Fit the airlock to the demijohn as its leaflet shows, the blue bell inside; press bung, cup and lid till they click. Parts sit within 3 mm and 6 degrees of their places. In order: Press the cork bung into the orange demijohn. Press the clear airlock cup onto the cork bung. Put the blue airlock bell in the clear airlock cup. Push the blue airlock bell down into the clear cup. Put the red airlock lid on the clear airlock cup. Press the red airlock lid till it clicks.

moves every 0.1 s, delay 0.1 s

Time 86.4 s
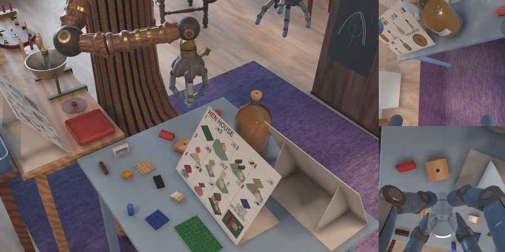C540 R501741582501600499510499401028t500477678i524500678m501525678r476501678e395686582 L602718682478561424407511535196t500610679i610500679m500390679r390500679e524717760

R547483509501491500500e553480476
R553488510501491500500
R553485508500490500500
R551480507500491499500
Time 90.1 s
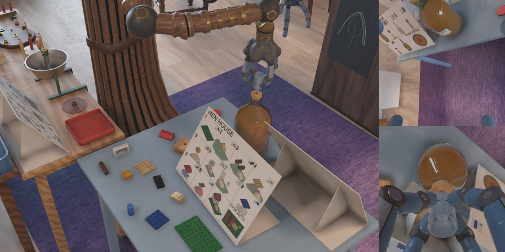C540 R564728584500600501543501410028t500477678i524500678m500525678r476501678e460662572 L602718682478561424407511535196t500610679i610500679m500390679r390500679e524717760

R499506501t501531479
R499506501t501531479
R499506501t501531479
R498506500t502531479
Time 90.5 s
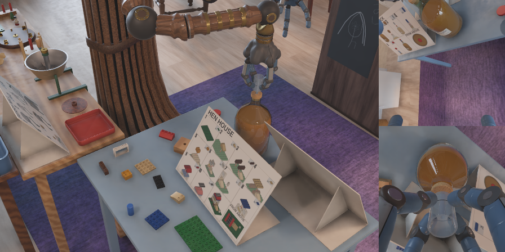C540 R564730584500600501543501410028t500477678i524500678m500525678r476501678e461663572 L602718682478561424407511535196t500610679i610500679m500390679r390500679e524717760

R498506500t502531479
R499506500t502531479
R499506500t502531479
R499506501t502531478
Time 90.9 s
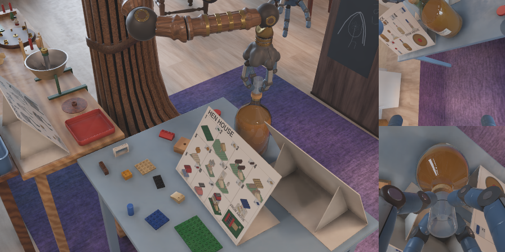C540 R564733584500600501543501410028t500477678i524500678m500525678r476501678e460664573 L602718682478561424407511535196t500610679i610500679m500390679r390500679e524717760

R499506501t502531478
R499506500t502531479
R499507500t502531479
R499509500t502531479
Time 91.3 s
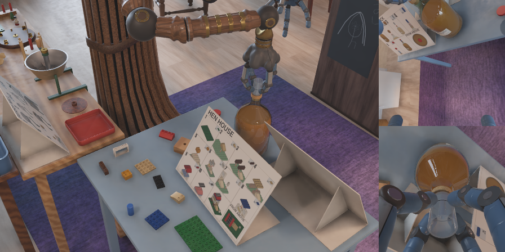C540 R564734584500600500543500410028t500478678i524501678m500525678r476501678e460665573 L602718682478561424407511535196t500610679i610500679m500390679r390500679e524717760

R499512500t502531479e504499501
R499514500t500530481i459499470m500455468r543499469
R499515500
R499501500
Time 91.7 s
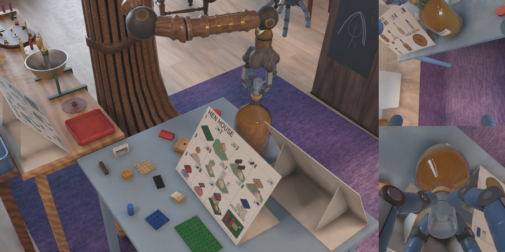C540 R564735585500600500543500410028t500478678i524500678m500525678r476501678e461665573 L601718682478561424407511535196t500610679i610500679m500390679r390500679e524717760

hold
hold
R499502500
hold
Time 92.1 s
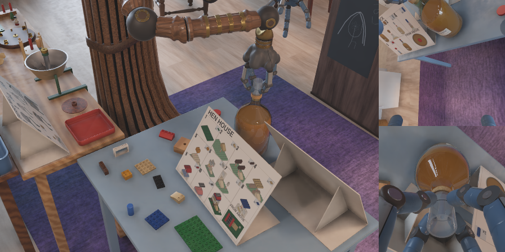C540 R564734584500600501543501410028t500477678i524499678m501525678r476501678e460665573 L602718682478561424407511535196t500610679i610500679m500390679r390500679e524717760

hold
R499501500
hold
R499500500
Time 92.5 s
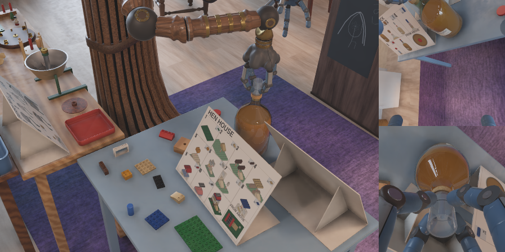C540 R564734584500600501543501410028t500477678i524499678m501525678r476501678e460665573 L602718682478561424407511535196t500610679i610500679m500390679r390500679e524717760

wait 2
Rt500517491i477501487m499476487r524499487
Rt500501500i499500500m500499500r501500500
Rt500499500i501500500m500501500r499500500
R499501501t500499499i501500499m500501499r499500499
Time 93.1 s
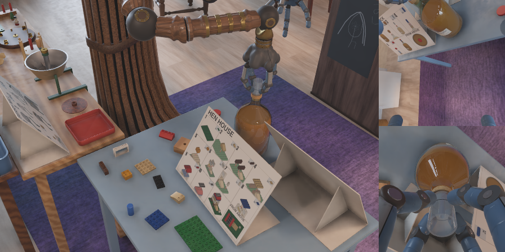C540 R564734584500600501543501410032t500475679i526499679m501527679r474501679e460665573 L602718682478561424407511535196t500610679i610500679m500390679r390500679e524717760

Rt500499499i501500499m500501499r499500499
Rt500498499i502500499m500502499r498500499
Rt500497500i503500500m500503500r497500500
Ri502500500m500502500r498500500
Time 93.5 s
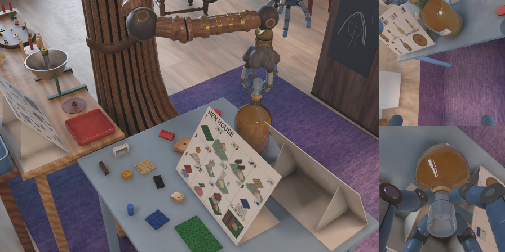C540 R564734584500600501543501410036t500473678i527499678m501528678r472501678e460665573 L602718682478561424407511535196t500610679i610500679m500390679r390500679e524717760

R499497500
R499491500t500499500m499500500
R499485500i501501501r499499501
R499481500t500499501m499501501
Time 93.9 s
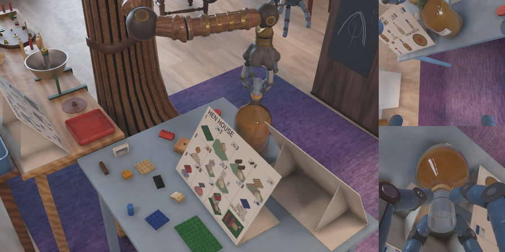C540 R564732584500600501543501410039t500471678i529499678m501530678r471501678e460664573 L602718682478561424407511535196t500610679i610500679m500390679r390500679e524717760

R499479500
R499478501t500499500e506486495
R496474498499500499500
R490466493497500496500
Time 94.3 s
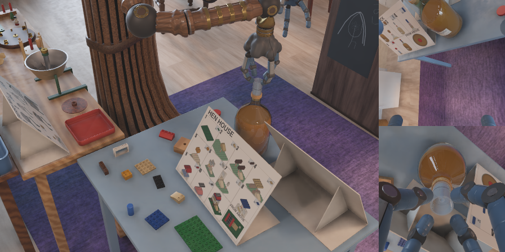C540 R564720584501600500543499410042t500470679i530500679m500531679r470500679e460659570 L602718682478561424407511535196t500610679i610500679m500390679r390500679e524717760

R479469484495501492500
R467482472493501488500e450502484
R460497465491501487500e437509487
R459508464489502486500e434516495
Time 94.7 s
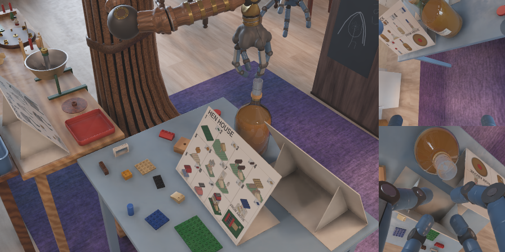C540 R552711573517598489541483410042t500469679i530500679m500531679r470500679e439661564 L602718682478561424407511535196t500610679i610500679m500390679r390500679e524717760

R461515466487502487500e434520502
R463518468486502487500e436520509
R465519470486502488500e439520514
R465520471485502489500e442519518
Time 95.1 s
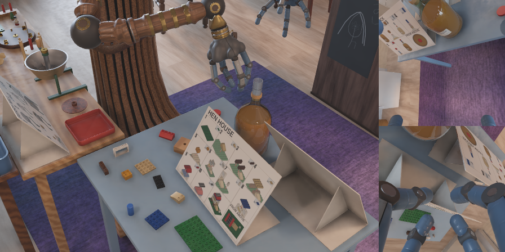C540 R537718557535589469532458415042t500469679i530500679m500531679r470500679e409670568 L602718682478561424407511535196t500610679i610500679m500390679r390500679e524717760

R463522471484503489500e444519523
R462524471484504490500e447518527
R461525471484504492500e452516528
R461526472485504494500e458514528
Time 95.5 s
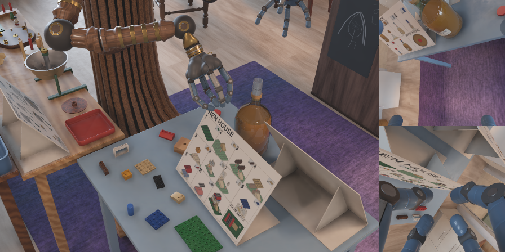C540 R521727543545573448520435427042t500469679i530500679m500531679r470500679e385678579 L602718682478561424407511535196t500610679i610500679m500390679r390500679e524717760

R460527472488504498500e466509524
R460527473493504502500e475501516
R460527474499504505500e482493505
R460527475504504508500e488486494
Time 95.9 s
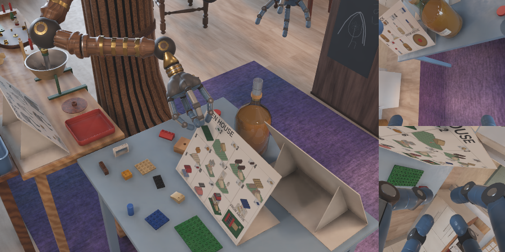C540 R504739531541567438517428433042t500469679i530500679m500531679r470500679e372680587 L602718682478561424407511535196t500610679i610500679m500390679r390500679e524717760

R459528475508504511500e493480486
R459528477511504512500e496476482
R459528479513504512500e498474481
R459528480514503511500e501474480
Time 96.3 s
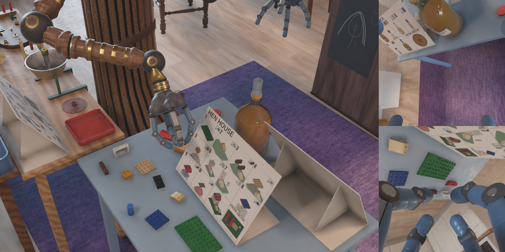C540 R485752520525581447524442422042t500469679i530500679m500531679r470500679e369671582 L602718682478561424407511535196t500610679i610500679m500390679r390500679e524717760

R460528480516503511500
R461530480517503510500
R462531479517502509500
R463533479517502508500
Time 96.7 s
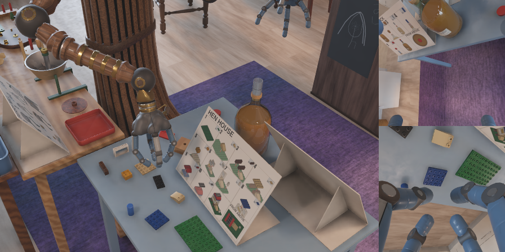C540 R467766511510594468528466410042t500469679i530500679m500531679r470500679e371663575 L602718682478561424407511535196t500610679i610500679m500390679r390500679e524717760

R465534478517502507500e523492484
R467536476516502505500e529499486
R471536476514501504500e533506490
R476534479511501503500e537512493
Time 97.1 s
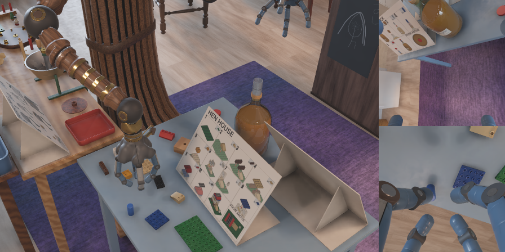C540 R454780503503599489527488405042t500469679i530500679m500531679r470500679e379662571 L602718682479561424407511535196t500610679i610500679m500390679r390500679e524717760

R482528482507501502500e534518499
R488520489504501502500e527517502
R493513495502500501500
hold
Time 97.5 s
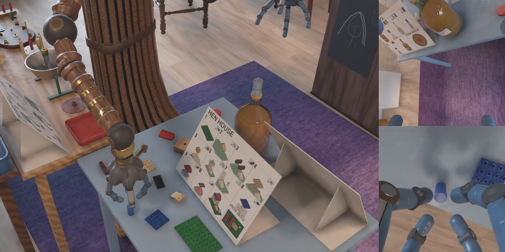C540 R447792496500600501527500404042t500469679i530500679m500531679r470500679e394670570 L602718682478561424407511535196t500610679i610500679m500390679r390500679e524717760

R499501500499500501500
R499499501
hold
hold
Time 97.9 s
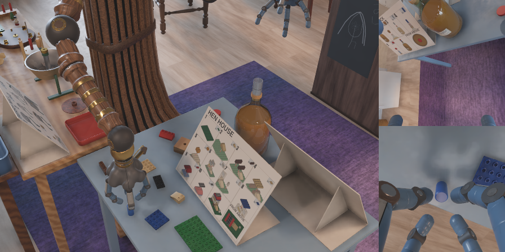C540 R447792496500600500527500404042t500469679i530500679m500531679r470500679e395670570 L602718682478561424407511535196t500610679i610500679m500390679r390500679e524717760

hold
hold
hold
R500499501
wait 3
R500505502
R500511503
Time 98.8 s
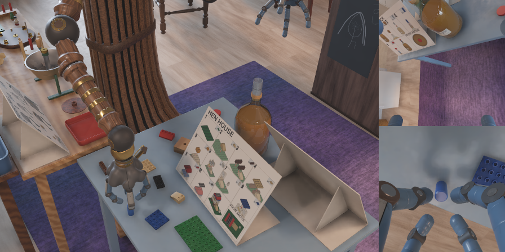C540 R447792495500600500527500404042t500469679i530500679m500531679r470500679e395670570 L602718682478561424407511535196t500610679i610500679m500390679r390500679e524717760

R500516502
R500518501500500499500
R500517502
R500512501
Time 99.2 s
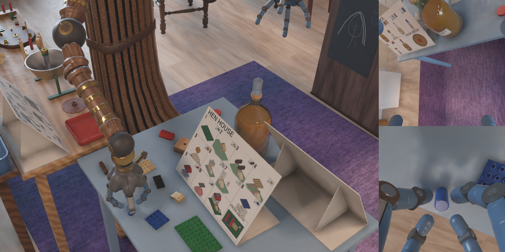C540 R447800496501600501527501404042t500469679i530500679m500531679r470500679e401674572 L602718682478561424407511535196t500610679i610500679m500390679r390500679e524717760

R500506501
hold
hold
Rt500502500i497500500m500496500r503500500
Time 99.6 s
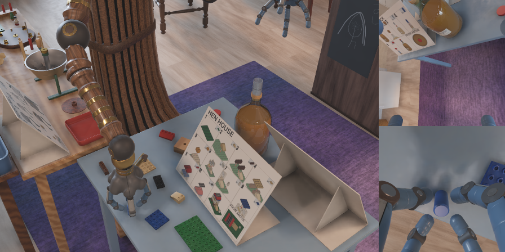C540 R447801496500600500527500404042t500469679i530500679m500531679r470500679e402675572 L602718682478561424407511535196t500610679i610500679m500390679r390500679e524717760

Rt500504500i495500500m500494500r506500500
Rt500504500i495500500m500494499
Rt500504500i495500500m500494499r506500499
Rt500504501i495500500m500494500r506500500
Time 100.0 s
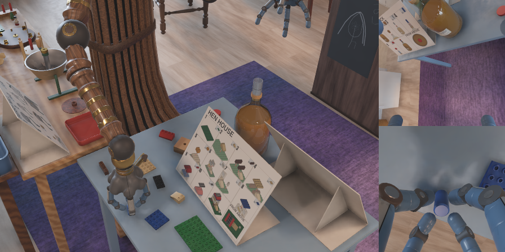C540 R447801496500600500527500404031t500474679i525500679m500524679r475500679e402675572 L602718682478561424407511535196t500610679i610500679m500390679r390500679e524717760

Rt500504500i495500500m500495500r505500500
Rt500505500i494500500m500495500r505500500
Rt500506500i494500500m500494500r506500500
Rt500505500i499500500m500494500r501500500
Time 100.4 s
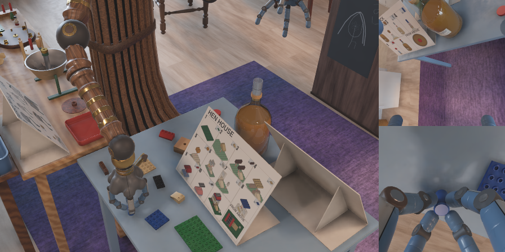C540 R447801496500600500527500404020t500479679i520500680m500519680r480500680e402675572 L602718682478561424407511535196t500610679i610500679m500390679r390500679e524717760

Rt500502498i495500497m500496497r505500497
Rt500505496i489500494m500490494r511500494
Rt500509494i484500491m500485491r516500491
R500499501t500510494m500485491
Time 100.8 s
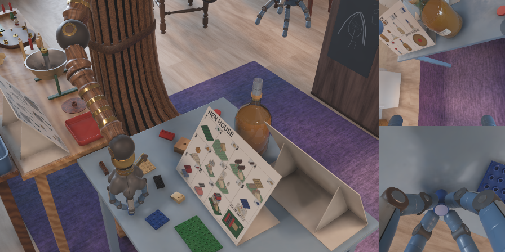C540 R447801496500600500527500404018t500480678i519500679m500518679r481499679e402675572 L602718682478561424407511535196t500610679i610500679m500390679r390500679e524717760

R500493501t500509495
R500485502m501486492
R503472504r515501491e479484494
R508460507e474479492
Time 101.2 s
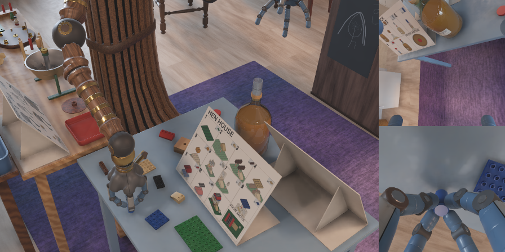C540 R448795496500600500527500404017t500481678i518500679m499517678r482499679e396672571 L602718682478561424407511535196t500610679i610500679m500390679r390500679e524717760

R514454512e475478493
R522454517e481480493
R528457521e488482493
R531460524e494484493
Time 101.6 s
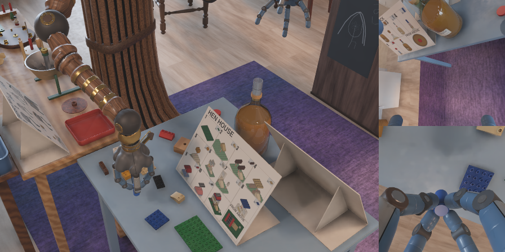C540 R455777502500600499527499404017t500481678i518500679m500517678r482499678e387665569 L601718682478561424407511535196t500610679i610500679m500390679r390500679e524717760

R533463525e500485492
R535465527e505486491
R537467528i485499492r515502492e509488491
R538468529e512489491
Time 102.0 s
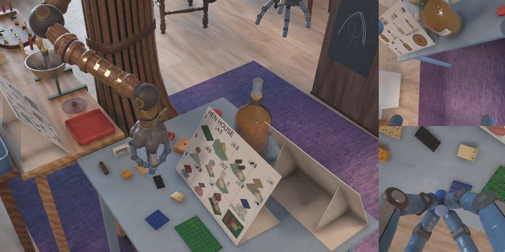C540 R471760514500600499527499404017t500481678i518500679m500517678r482499678e386658566 L602718682478561424407511535196t500610679i610500679m500390679r390500679e524717760

R538469529e516490490
R538471529e519491490
R539473530e522492490
R538472530500500500500e525491489
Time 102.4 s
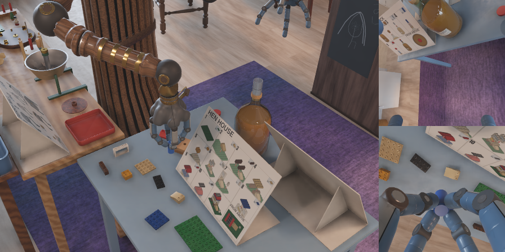C540 R486748525500600500527500404017t500481678i518500679m500517678r482500678e390655563 L602718682478561424407511535196t500610679i610500679m500390679r390500679e524717760

R538472530e526491490
R538472530e528492491
R538473531e531491491
R538473531e533490491
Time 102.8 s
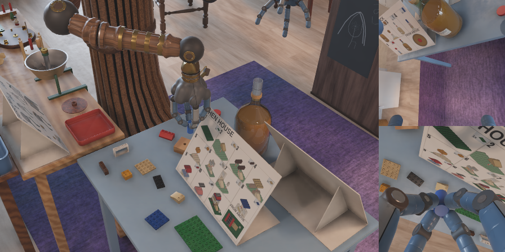C540 R505734539500600499527499404017t500481678i518500679m500517678r482500678e403651558 L602718682478561424407511535196t500610679i610500679m500390679r390500679e524717760

R538473530e535490492
R537473532e536491494
R537474532e538490495
R537474532500500500500e540489496
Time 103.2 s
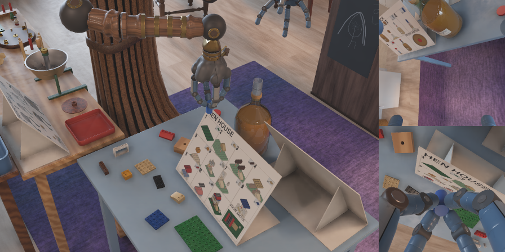C540 R520724550500600499527499404017t500481678i518500679m500517678r482500678e413648556 L602718682478561424407511535196t500610679i610500679m500390679r390500679e524717760

R537474533i485498492m502486492e541489498
R536475534e542489500
R536476534e543488501
R537478534e545488503
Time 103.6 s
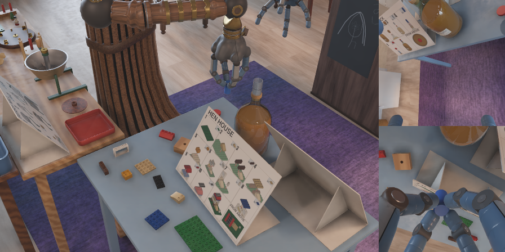C540 R538711566500600499526499404017t500481678i518499679m500517678r482500678e434643555 L602718682478561424407511535196t500610679i610500679m500390679r390500679e524717760

R539480534500500500500e547489506
R540484533e548492510
R540492530e546493512
R537500524e542494513
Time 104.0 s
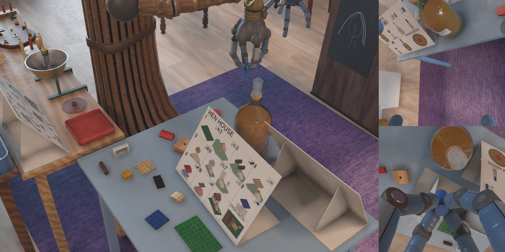C540 R556704580499600499526500404017t500481678i518499679m500517678r482500678e454639559 L602718682478561424407511535196t500610679i610500679m500390679r390500679e524717760

R527505516
R516505508
R506504503
hold
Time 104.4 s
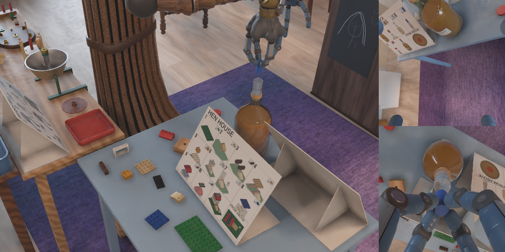C540 R565706585499600499526500404017t500481678i518499679m500517678r482500678e462639562 L602718682478561424407511535196t500610679i610500679m500390679r390500679e524717760

hold
hold
hold
hold
R498501500
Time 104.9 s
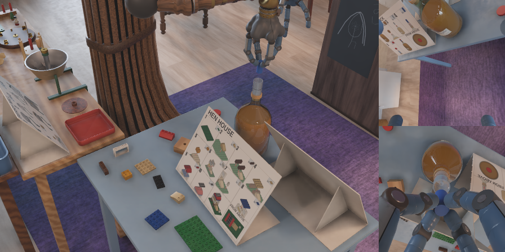C540 R565706585500600499526499404017t500481678i518499679m500517678r482500678e463639563 L602718682478561424407511535196t500610679i610500679m500390679r390500679e524717760

hold
hold
Ri485500492
hold
hold
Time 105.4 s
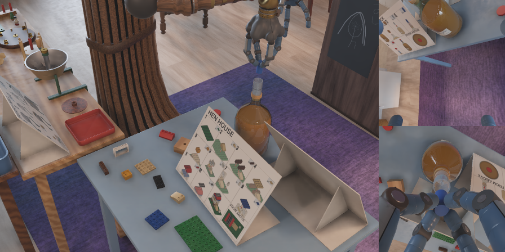C540 R564706584500600499526499404017t500481678i518500679m500517678r482500678e462639563 L602718682478561424407511535196t500610679i610500679m500390679r390500679e524717760

R499507500
R499515499501500499500
R498526499
R498533499501500498500e497515504
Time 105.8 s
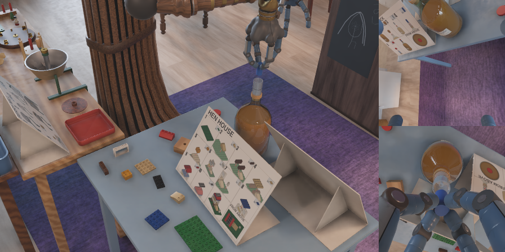C540 R564711584500600500526500404017t500481678i518500679m500517678r482500678e461643563 L602718682478561424407511535196t500610679i610500679m500390679r390500679e524717760

R499529500501500498500e499513504
R498520501e501508503
R498509501
R499502501
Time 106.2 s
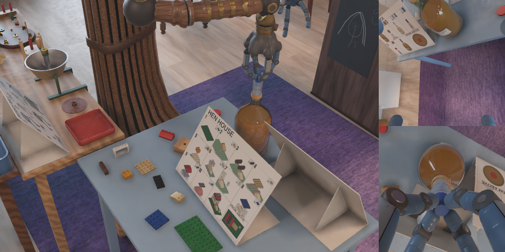C540 R564722584501600501526501404017t500481678i518500679m500517678r482500678e460647564 L602718682478561424407511535196t500610679i610500679m500390679r390500679e524717760

hold
hold
R499503500
R499505500
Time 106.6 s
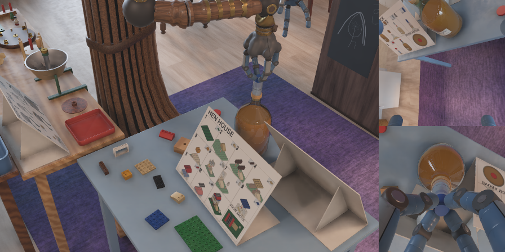C540 R564722584502600501526501404017t500481678i518500679m500517678r482500678e460648564 L602718682478561424407511535196t500610679i610500679m500390679r390500679e524717760

hold
Rt500507497i488500494m501489494r511501495
Rt500502499i496500498m500496498r504500498
Rt500499500i501500500m500501500r499500500
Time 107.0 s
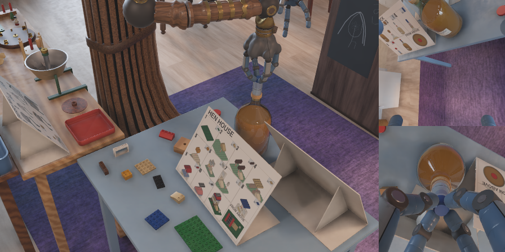C540 R564723584502600501526501404018t500480678i519500679m500517678r481500679e460648565 L602718682478561424407511535196t500610679i610500679m500390679r390500679e524717760

Ri501500500m500501500
Rt500498500i502500500m500502500r498500500
Rt500498499i502500499m500502499r498500499
Rt500494499i507500499m500507499r493500499
